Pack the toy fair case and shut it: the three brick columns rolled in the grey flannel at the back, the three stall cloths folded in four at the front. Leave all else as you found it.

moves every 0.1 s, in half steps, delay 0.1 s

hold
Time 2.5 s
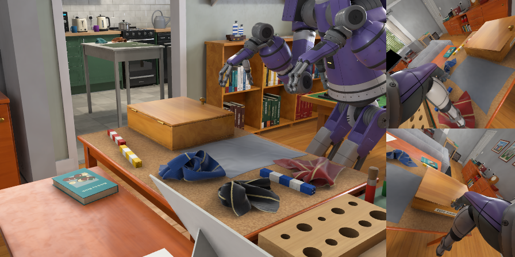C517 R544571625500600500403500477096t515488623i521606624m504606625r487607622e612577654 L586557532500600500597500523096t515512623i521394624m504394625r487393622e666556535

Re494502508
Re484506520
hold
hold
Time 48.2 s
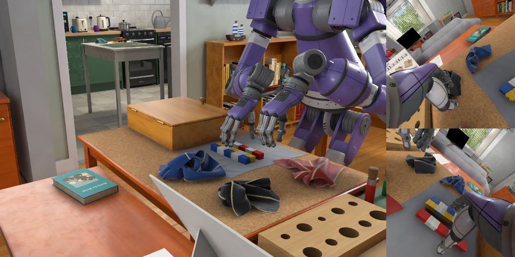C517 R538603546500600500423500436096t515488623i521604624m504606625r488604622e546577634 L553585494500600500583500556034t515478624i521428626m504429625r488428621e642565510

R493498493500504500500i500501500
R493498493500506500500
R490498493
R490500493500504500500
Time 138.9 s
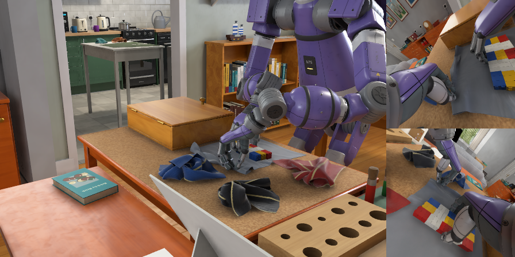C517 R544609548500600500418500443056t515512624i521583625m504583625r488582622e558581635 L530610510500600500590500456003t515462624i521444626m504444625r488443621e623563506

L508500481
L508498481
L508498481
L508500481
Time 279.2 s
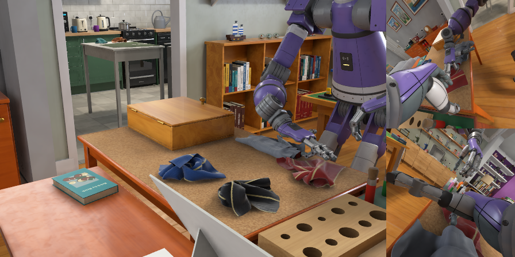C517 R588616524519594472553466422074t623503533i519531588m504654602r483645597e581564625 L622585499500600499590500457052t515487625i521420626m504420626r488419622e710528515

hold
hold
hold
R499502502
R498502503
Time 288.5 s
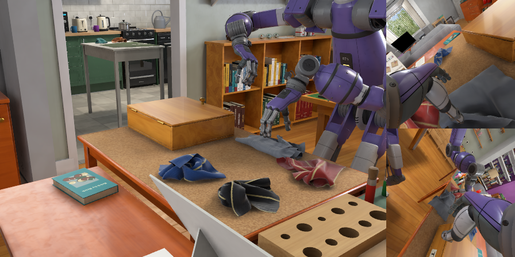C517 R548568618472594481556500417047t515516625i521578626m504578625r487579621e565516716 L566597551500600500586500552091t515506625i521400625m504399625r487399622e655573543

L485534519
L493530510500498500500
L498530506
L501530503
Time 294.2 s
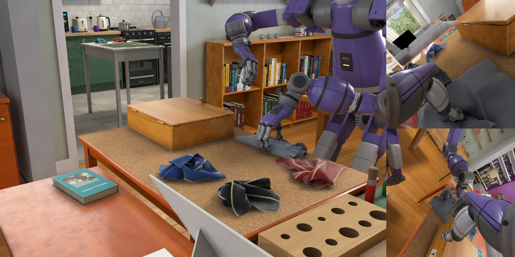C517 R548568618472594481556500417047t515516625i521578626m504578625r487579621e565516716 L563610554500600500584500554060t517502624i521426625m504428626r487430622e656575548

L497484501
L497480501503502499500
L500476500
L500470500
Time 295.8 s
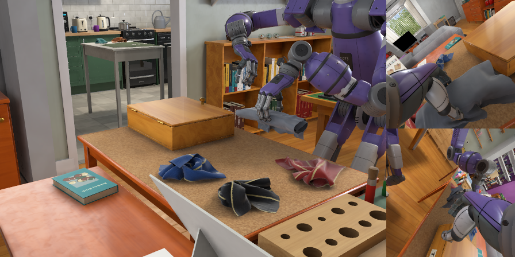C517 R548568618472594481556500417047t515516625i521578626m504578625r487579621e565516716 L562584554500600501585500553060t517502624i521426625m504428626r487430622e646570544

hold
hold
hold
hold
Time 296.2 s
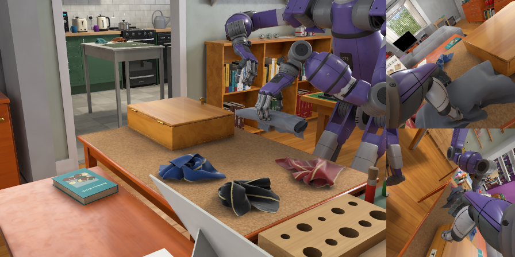C517 R548568618472594481556500417047t515516625i521578626m504578625r487579621e565516716 L562584554500600501585500553060t517502624i521426625m504428626r487430622e646570544

hold
hold
hold
hold
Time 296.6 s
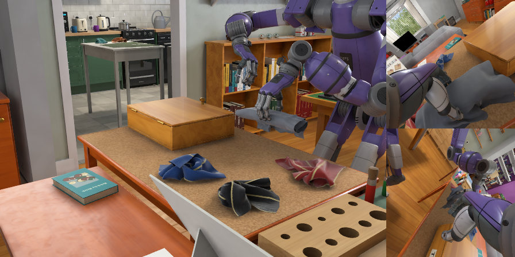C517 R548568618472594481556500417047t515516625i521578626m504578625r487579621e565516716 L562584554500600501585500553060t517502624i521426625m504428626r487430622e646570544

hold
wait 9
L509498489
L522494478
R500500500 L535490466
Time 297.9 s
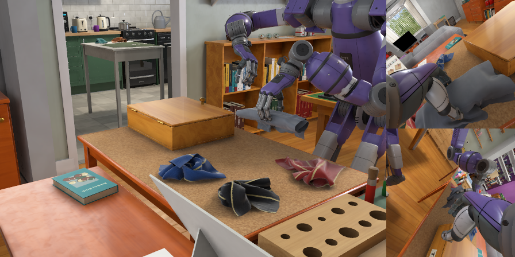C517 R548568618472594481556500417047t515516625i521578626m504578625r487579621e565516716 L564584552500600500585500553060t517502624i521426625m504428626r487430622e648570543

L543488457
L547488452
L551488450e552488462
L549488451
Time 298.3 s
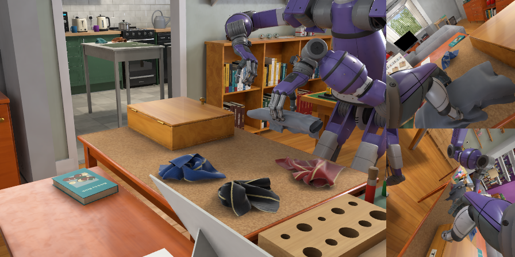C517 R548568618472594481556500417047t515516625i521578626m504578625r487579621e565516716 L573582543500600501585500553060t517502624i521426625m504428626r487430622e658569537

L551486450498500499500
L549486451
L548488453
L548488453
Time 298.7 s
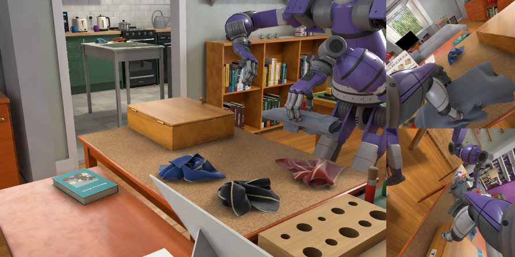C517 R548568618472594481556500417047t515516625i521578626m504578625r487579621e565516716 L583579532500600500585500553060t517502624i521426625m504428626r487430622e669566531

L548488450
L548486450
L548488453
L540490462
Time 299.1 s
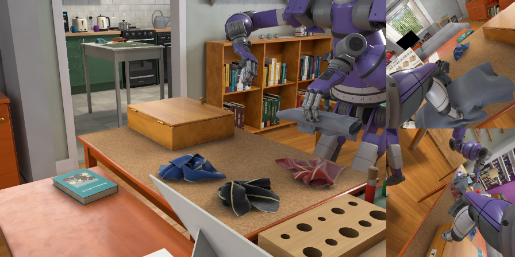C517 R548568618472594481556500417047t515516625i521578626m504578625r487579621e565516716 L593576522500600500585500553060t517502624i521426625m504428626r487430622e681562526

L528492473
L514494486
L504498493
hold
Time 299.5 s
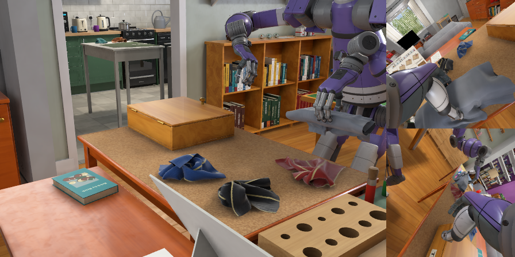C517 R548568618472594481556500417047t515516625i521578626m504578625r487579621e565516716 L597575518500600500585500553060t517502624i521426625m504428626r487430622e686559525

L500500500
hold
hold
hold
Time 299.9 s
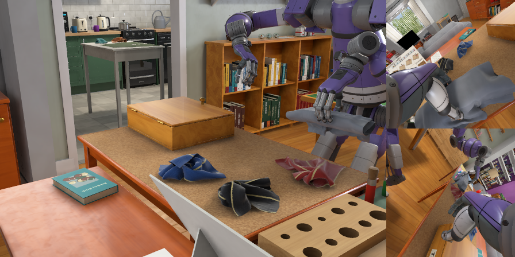C517 R548568618472594481556500417047t515516625i521578626m504578625r487579621e565516716 L597575518500600500585500553060t517502624i521426625m504428626r487430622e686559525

B503497500
B508491500
B513485500
B519479500
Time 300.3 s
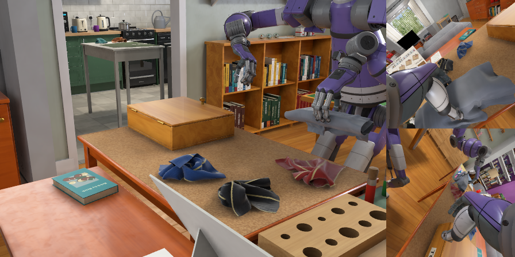C517 R545568619471594481556500417047t515516625i521578626m504578625r487579621e561516718 L594575519500600500585500553060t517502624i521426625m504428626r487430622e682559526

B523475500
B528470500
B530467500
B532464500
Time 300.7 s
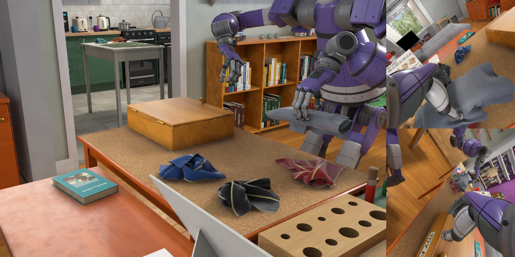C517 R529568623472594481556500417047t515516625i521578626m504578625r487579621e546516721 L578575523500600500585500553060t517502624i521426625m504428626r487430622e666559530

B534462500
B534462500
B534462500
B533464501
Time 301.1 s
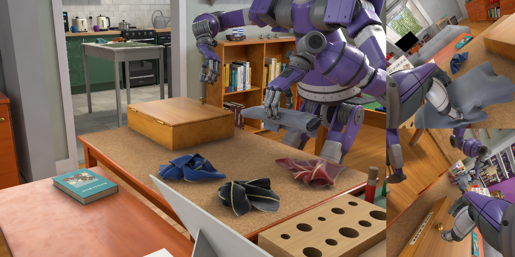C517 R508568628472594481556500417047t515516625i521578626m504578625r487579621e525516727 L557575529500600500585500553060t517502624i521426625m504428626r487430622e646559535

B531467501
B527471500
B524474500
B519479500
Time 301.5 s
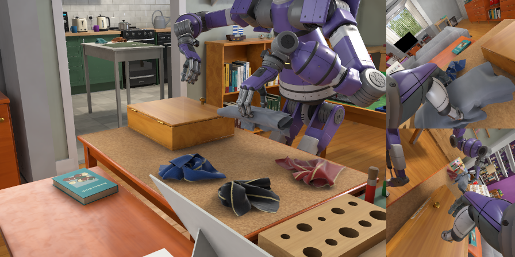C517 R491568632472594481556500417047t515516625i521578626m504578625r487579621e509516730 L540575532500600500585500553060t517502624i521426625m504428626r487430622e629559539

B515483500
B509490500
hold
hold
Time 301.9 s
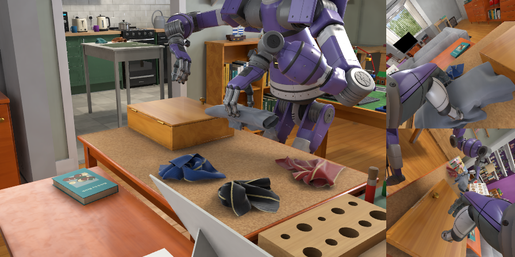C517 R485568634472594481556500417047t515516625i521578626m504578625r487579621e502516732 L534575534500600500585500553060t517502624i521426625m504428626r487430622e623559541

hold
hold
hold
hold
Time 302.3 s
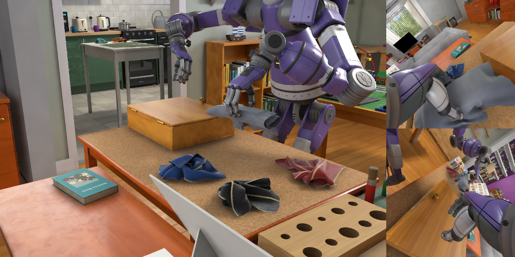C517 R486568634472594481556500417047t515516625i521578626m504578625r487579621e503516732 L535575534500600500585500553060t517502624i521426625m504428626r487430622e623559541

hold
hold
hold
hold
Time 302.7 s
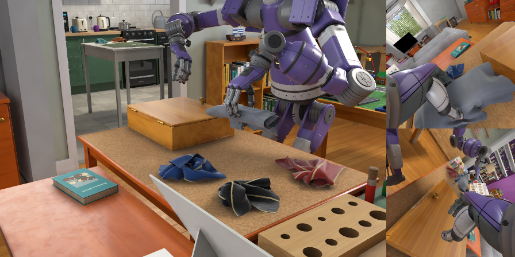C517 R486568634472594481556500417047t515516625i521578626m504578625r487579621e503516732 L535575534500600500585500553060t517502624i521426625m504428626r487430622e623559541

hold
hold
hold
hold
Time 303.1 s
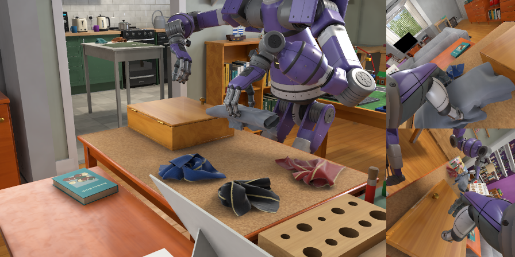C517 R486568634472594481556500417047t515516625i521578626m504578625r487579621e502516732 L535575534500600500585500553060t517502624i521426625m504428626r487430622e623559541

hold
hold
hold
hold
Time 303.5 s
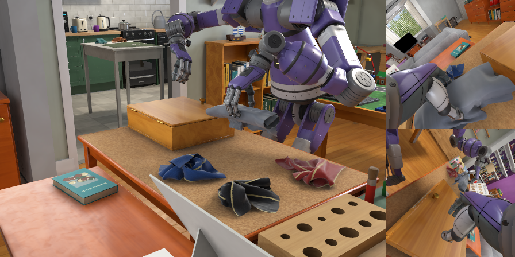C517 R486568634472594481556500417047t515516625i521578626m504578625r487579621e502516732 L535575534500600500585500553060t517502624i521426625m504428626r487430622e623559541

hold
hold
hold
hold
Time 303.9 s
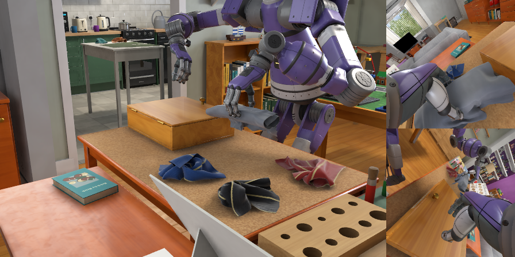C517 R486568634472594481556500417047t515516625i521578626m504578625r487579621e502516732 L535575534500600500585500553060t517502624i521426625m504428626r487430622e623559541

hold
hold
hold
hold
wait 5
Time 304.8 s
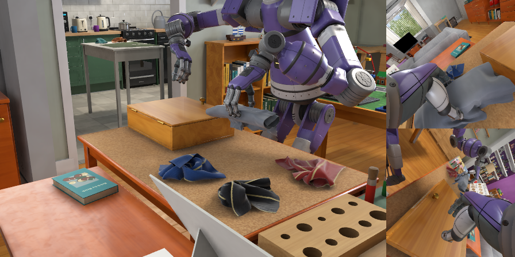C517 R486568634472594481556500417047t515516625i521578626m504578625r487579621e502516732 L535575534500600500585500553060t517502624i521426625m504428626r487430622e623559541

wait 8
Rt500497501i499504501m500496498r500498500
Rt500489501i498513501m500480487r500487496
Rt500479500i496521500m501472471r501470479
Rt500476498i495521498m502472458r502464455
Rt500482497i496515496m502486464r503476452
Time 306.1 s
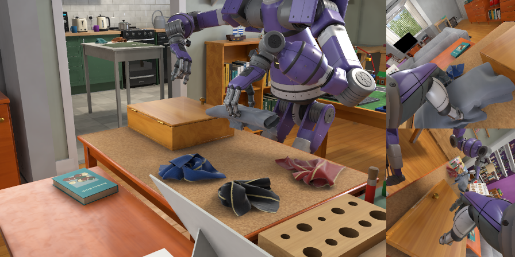C517 R486568634472594481556500417062t515497625i518599626m505549597r489548600e502516732 L535575534500600500585500553060t517502624i521426625m504428626r487430622e623559541

Rm502495479r501491470
Rm500499491r501499490
Rr500500495
hold
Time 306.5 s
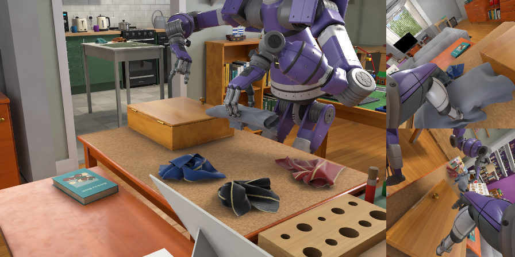C517 R486568634472594481556500417070t515488623i515602625m507544575r490540569e502516732 L535575534500600500585500553060t517502624i521426625m504428626r487430622e623559541

R506502499t500510501i500496500
R516506494t500516501i500490500
R531512487t500517501i500490500
R545518480t500514501
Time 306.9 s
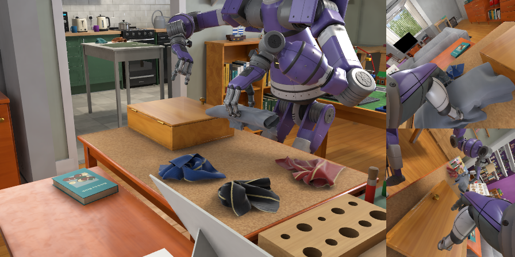C517 R489569632472594481556500417050t515502624i515591626m506543575r490540566e502517731 L535575534500600500585500553060t517502624i521426625m504428626r487430622e623559541

R554522476t500514500i500493499
R559522477t500506500i500489500
R557522476t500504500i500489500
R557522476t500503500i500495500
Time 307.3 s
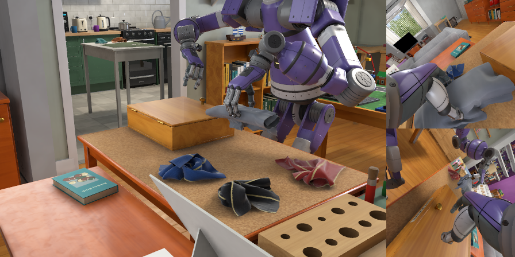C517 R500574628472594481556500417034t515513624i515581626m506543575r490540566e501524729 L535575534500600500585500553060t517502624i521426625m504428626r487430622e623559541

R554524476t500501500i500498500
R545524480t501514498i501486498m500500498r500501498
R530522484t500501500i500498500m500500499r500501500
R516524487t500510499i500490499m500500499r500500499
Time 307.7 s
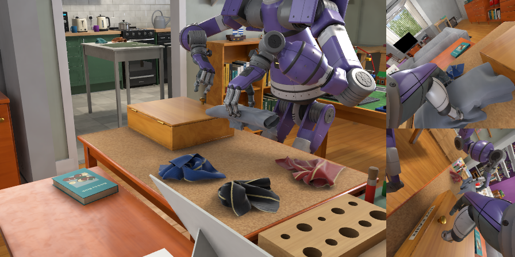C517 R510579623472594481556500417021t516521624i516571625m506544573r490541565e501533724 L535575534500600500585500553060t517502624i521426625m504428626r487430622e623559541

R505524489t499495501i499507501m500500501r500500501
R498526492
R497524493r500500501
R497518493i500502500
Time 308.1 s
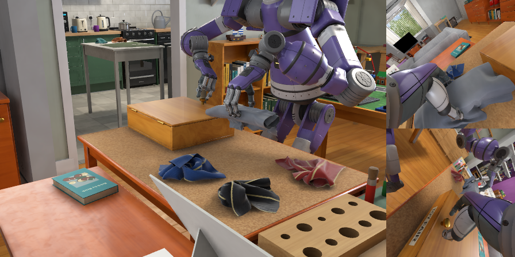C517 R510584621472594481556500417028t515517625i515577626m506543574r490541566e502537722 L535575534500600500585500553060t517502624i521426625m504428626r487430622e623559541

R498510496
hold
hold
R500500500
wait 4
R500502500t501506500i500495500
hold
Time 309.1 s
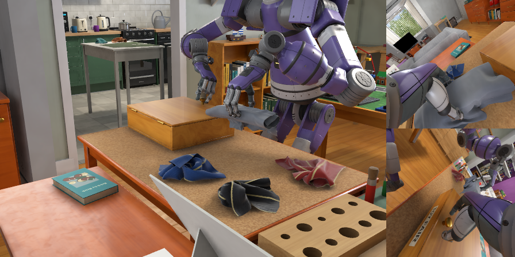C517 R510585621472594481556500417029t515516625i515577626m506544574r490540566e502538722 L535575534500600500585500553060t517502624i521426625m504428626r487430622e623559541

Rt500506500i500495500
Rt500505500i500494500
Rt500504500
Rt500505500i500494500
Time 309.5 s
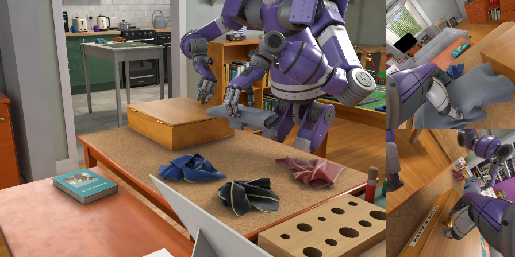C517 R510586621472594481556500417018t515523625i515571626m506543574r490540566e502538722 L535575534500600500585500553060t517502624i521426625m504428626r487430622e623559541

Rt500505500i500494500
Rt500505500i500494500
Rt500505500i500494500
Rt500500499i501494500
